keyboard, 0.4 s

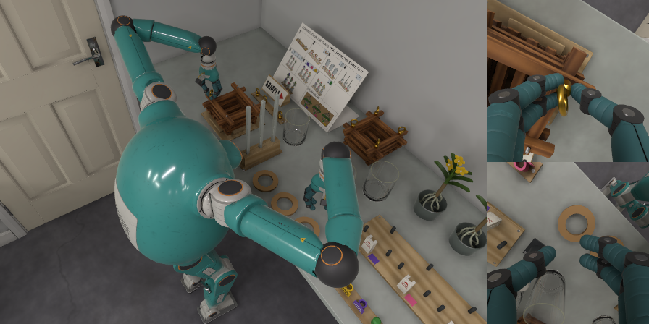R 245 972 619, 0 100 -1, -97 0 23, 25, tips 0 -22 146, 12 21 147, -12 20 146. L -130 1050 1220, 0 100 0, -83 0 55, 6, tips 0 11 146, 12 -12 146, -12 -12 146. Base. Camera 1178, 1 78 63, 100 -1 0

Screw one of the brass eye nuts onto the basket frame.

R> x1 L> d1 f3 w1 x6
